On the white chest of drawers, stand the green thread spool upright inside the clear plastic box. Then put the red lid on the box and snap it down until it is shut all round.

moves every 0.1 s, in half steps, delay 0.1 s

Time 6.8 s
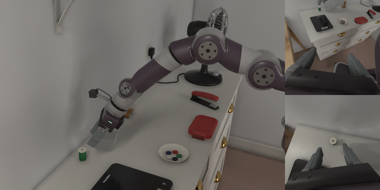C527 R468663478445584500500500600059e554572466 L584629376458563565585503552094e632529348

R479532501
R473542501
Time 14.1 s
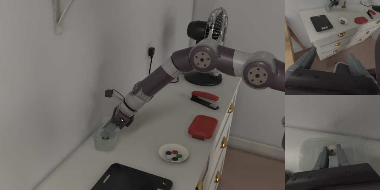C527 R474678508440580503505500600026e557586484 L584629376458563565585503552094e632529347

hold
R502496499500500500500
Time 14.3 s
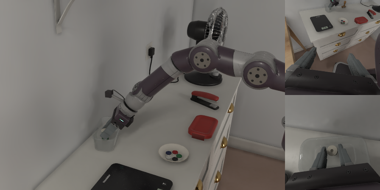C527 R474678509440580503505500600036e557586484 L584629376458563565585503552094e632529347

R504490499
R508468497
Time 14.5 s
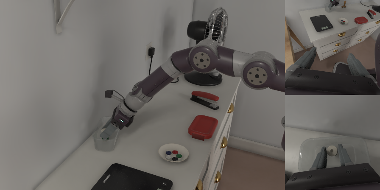C527 R474678509440580503505500600036e557585484 L584629376458563565585503552094e632529347

R512442498
R518426498
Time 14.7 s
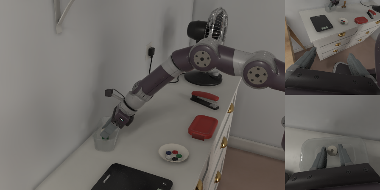C527 R475674508440580503505500600036e558580484 L584629376458563565585503552094e632529347

R527422497
R530428496
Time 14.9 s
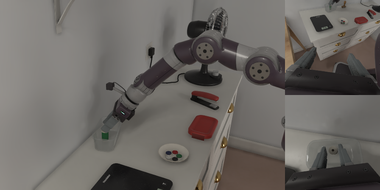C527 R476666508439580503505500600036e560573483 L584629376458563565585503552094e632529347

R528442497
R518466498
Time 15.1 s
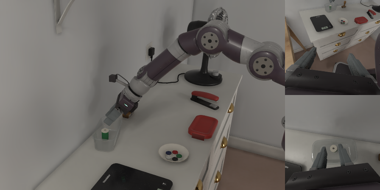C527 R480658508439579503505500600036e563566483 L584629376458563565585503552094e632529347

hold
hold
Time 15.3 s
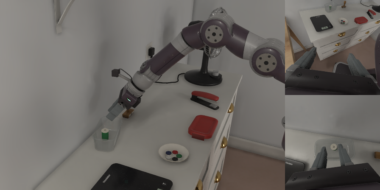C527 R481657508440580503505500600036e563565482 L584629376458563565585503552094e632529347

R504498499
hold
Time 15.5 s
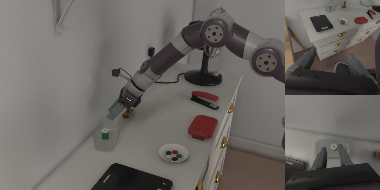C527 R481657508440580503505500600036e563565482 L584629376458563565585503552094e632529347

hold
R527498510500502500500
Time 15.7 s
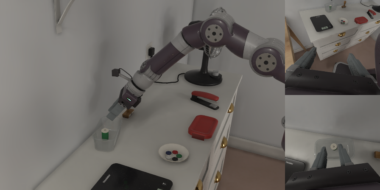C527 R481657508440580503505500600036e563565482 L584629376458563565585503552094e632529347

R552502522500506500500
R575502533497508499500
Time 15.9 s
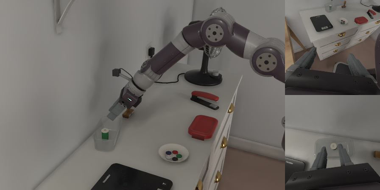C527 R484657510440580504506500600036e566563484 L584630376458563565585503552094e632529347

R587504538497510499500
R597506542497510499500
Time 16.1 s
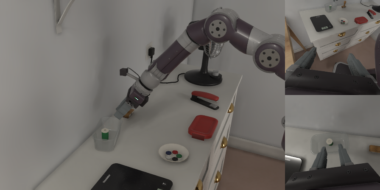C527 R492657514440580505510501600036e570560486 L584629376458563565585503552094e632529347

R602508543497510499500
R602506545497510497500
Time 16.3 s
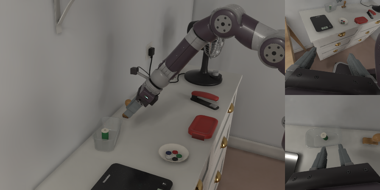C527 R502658518441580507513502599036e575558489 L584629376458563565585503552094e632529347

R602506543497512497500
R602508543499512496500
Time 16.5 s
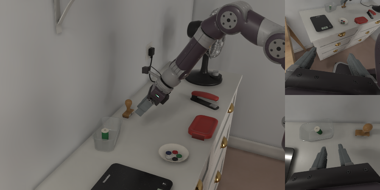C527 R515659524442581508518503598036e580556492 L584629376458563565585503552094e632529347

R604508544499510498500
R602508545497510499500
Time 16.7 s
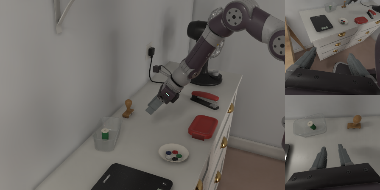C527 R525660529443581510522503598036e586555495 L584629376458563565585503552094e632529347

R602506545497512497500
R602508543497512497500
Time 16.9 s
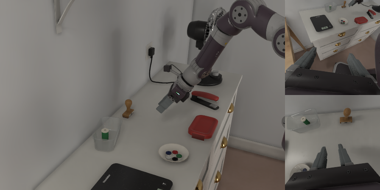C527 R536661534443582512526504596036e591554498 L584629376458563565585503552094e632529347

R602506543499510496500
R602508545499510496500
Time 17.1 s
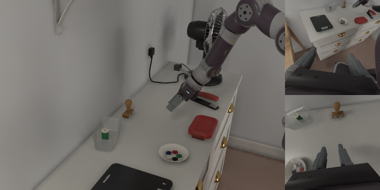C527 R546662538444582513530505595036e597554501 L584629376458563565585503552094e632529347

R602506545497512499500
R600508544497512499500
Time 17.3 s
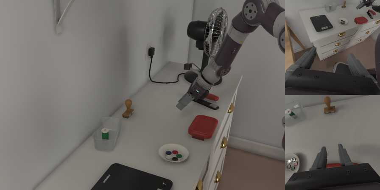C527 R554662542445582514532505595036e603554504 L585629376458563565585503552094e632529347

R597508542499510496500
R587514538499510496500
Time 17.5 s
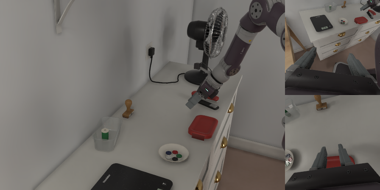C527 R564663547446583516536506593036e609554507 L585629376458563565585503552094e632529347

R577522533499508498500
R560532526499506498500
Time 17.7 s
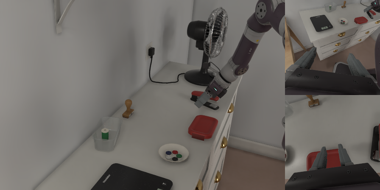C527 R575666552447583517540506592036e614556510 L585629376458563565585503552094e632529347

R547538520e524530534 Le502500499
R534536514
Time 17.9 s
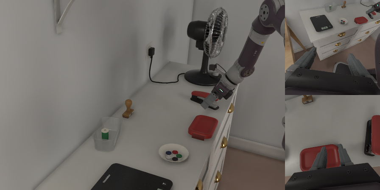C527 R579669554448583518541506591036e617559513 L585629376458563565585503552094e632529347

R522530509
R512518504
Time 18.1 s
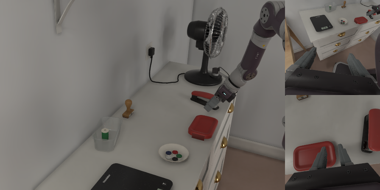C527 R583674555448584517541506591036e618562515 L585629377458563565585503552094e632529347

hold
hold
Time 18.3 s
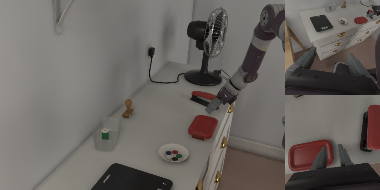C527 R583675556448584518541506591036e618563516 L585629377458563565585503552094e632529347

hold
hold
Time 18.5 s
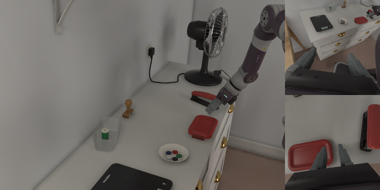C527 R583675556448584518541506591036e618563516 L585629376458563565585503552094e632529347

hold
R499498498
R497498499
hold
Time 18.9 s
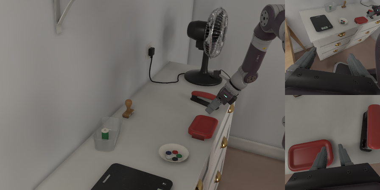C527 R583675555448584518541506591036e618563516 L585629376458563565585503552094e632529347

hold
hold
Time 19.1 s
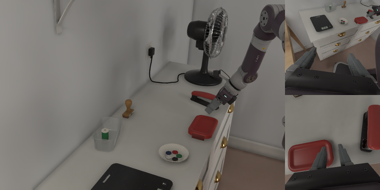C527 R583675556448584518541506591036e618563516 L585629376458563565585503552094e632529347

R499500498
R496502495500498500500
R495506493
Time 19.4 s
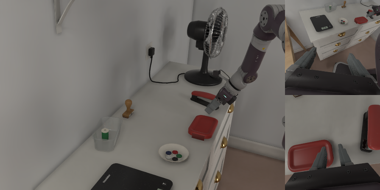C527 R582675555448584517540506591036e618563516 L585629376458563565585503552094e632529347

R496506495500498500500
R496506495
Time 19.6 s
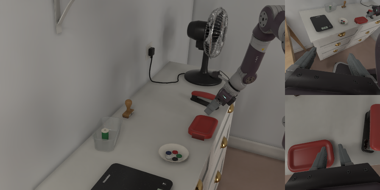C527 R582676555448584517540506592036e617564516 L585629376458563565585503552094e632529347

R494504496
R496506495
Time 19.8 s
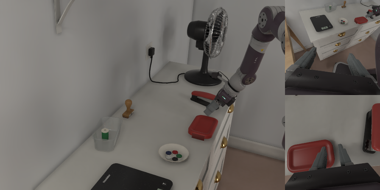C527 R581677555448584517540506592036e617564516 L585629376458563565585503552094e632529347

R496506495
R496506495
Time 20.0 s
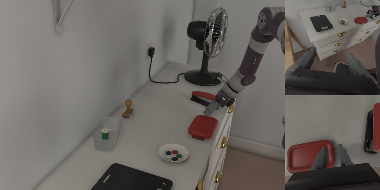C527 R581678554448584517540506592036e617565516 L585629376458563565585503552094e632529347

R494506496
R496506495
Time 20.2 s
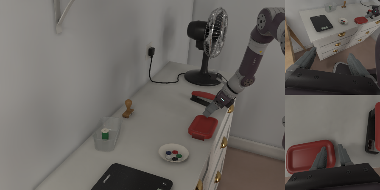C527 R580679554448584517540506592036e616566516 L585629376458563565585503552094e632529347

R499506496
R499508498
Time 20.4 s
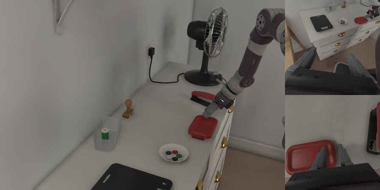C527 R580679554448584517540506592036e616567517 L585629376458563565585503552094e632529347

R499510498
R499508498
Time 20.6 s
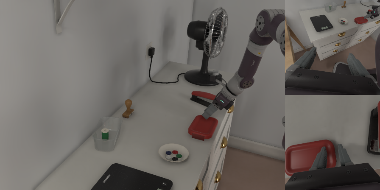C527 R580680554448584517540506592036e616567517 L585629376458563565585503552094e632529347

R501498497
hold
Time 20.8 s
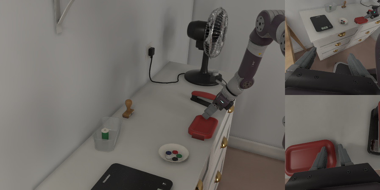C527 R580680554448584517540506592036e616568517 L585629376458563565585503552094e632529348

R500498500
hold
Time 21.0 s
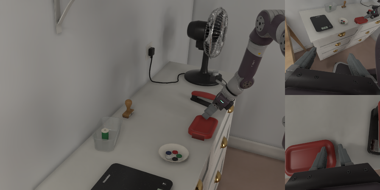C527 R580680554448584517540506592036e616567517 L585629376458563565585503552094e632529348

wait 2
R501498497500500500473
hold
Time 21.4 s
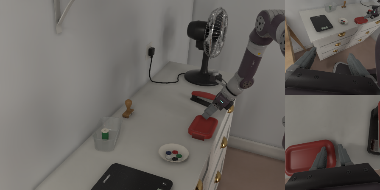C527 R580680554448584517540506592028e616567517 L585629376458563565585503552094e632529348

hold
hold
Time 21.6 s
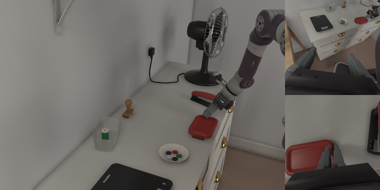C527 R580680554448584517540506592011e616567517 L585629376458563565585503552094e632529347

hold
R500500500500500500497
R500500500500500500504
hold
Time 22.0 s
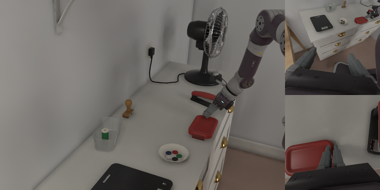C527 R580680554448584517540506592011e616567517 L585629376458563565585503552094e632529348

hold
R494484496
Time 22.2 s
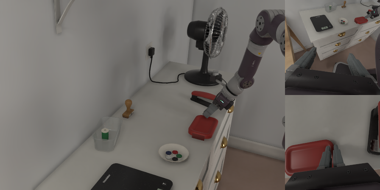C527 R580680554448584517540506592011e616567517 L585629376458563565585503552094e632529348

R487466494
R478446493
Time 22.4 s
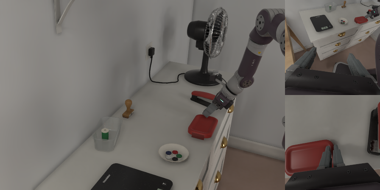C527 R578676553448584517540506592011e615564515 L585629377458563565585503552094e632529348

R473432490
R461422486
